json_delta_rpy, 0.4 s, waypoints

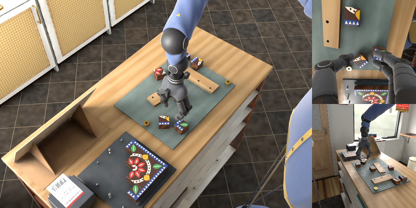R 578 -198 92, 1 1 -100, -91 42 -1, 52, tips 0 -38 176, 15 36 178, -15 37 178. Base. Camera 396 609 1189, 18 -58 -79, -95 -31 1

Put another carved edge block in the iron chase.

{"arm": {"position": {"x": -9.2, "y": -101.3, "z": -1.3}, "rotation": {"roll": -0.3, "pitch": 0.3, "yaw": -0.8}, "thumb": {"thumb_x": 0.0, "thumb_y": -0.2, "thumb_z": 0.0}, "index": {"index_x": 0.0, "index_y": 0.2, "index_z": 0.0}, "middle": {"middle_x": 0.0, "middle_y": 0.2, "middle_z": 0.0}}}
